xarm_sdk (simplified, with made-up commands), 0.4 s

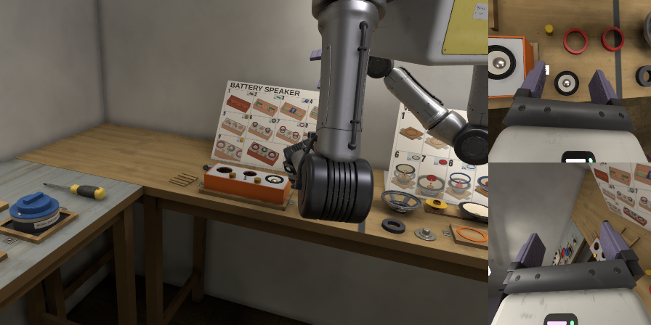R 410 -71 362, 83 52 -21, 12 -54 -83, 94. L 236 55 83, 38 -62 -68, -85 -52 0, 74. Base. Camera -474 742 519, 78 -50 -37, -52 -85 7
right.set_servo_cartesian([410.0, -70.9, 362.1, -104.2, -30.7, -50.8])
right.set_gripper_position(850)
left.set_servo_cartesian([235.7, 55.4, 83.5, -179.8, -46.8, -58.7])
left.set_gripper_position(671)
base.move(0.0, 0.0, 0.0)

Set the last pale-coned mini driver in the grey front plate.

right.set_servo_cartesian([410.0, -71.0, 362.0, -104.2, -30.7, -50.8])
left.set_servo_cartesian([234.3, 54.9, 73.2, -180.0, -46.8, -58.6])
base.move(0.1, 0.1, 0.0)
